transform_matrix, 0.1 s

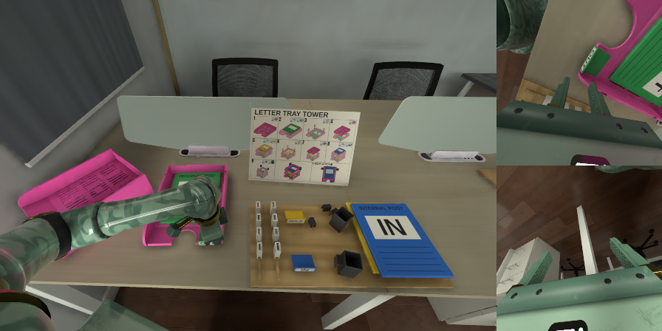R 169 -326 725, 41 0 -91, -2 100 -1, 110. L 369 217 844, 9 -2 -100, 78 62 6, 35. Base. Head 20 44. Camera 134 28 1403, 68 25 -69, 34 -94 0
right matrix: -0.911 -0.015 0.413 0.169 -0.017 1.000 0.001 -0.326 -0.413 -0.006 -0.911 0.725; gripper: 0.110
left matrix: -0.616 0.782 0.091 0.369 0.784 0.620 -0.016 0.217 -0.069 0.062 -0.996 0.844; gripper: 0.035
base: 0.000 0.000 0.000
head: 0.349 0.767

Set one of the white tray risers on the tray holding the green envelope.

left matrix: -0.725 0.675 0.138 0.372 0.679 0.734 -0.019 0.199 -0.114 0.079 -0.990 0.847
head: 0.347 0.769
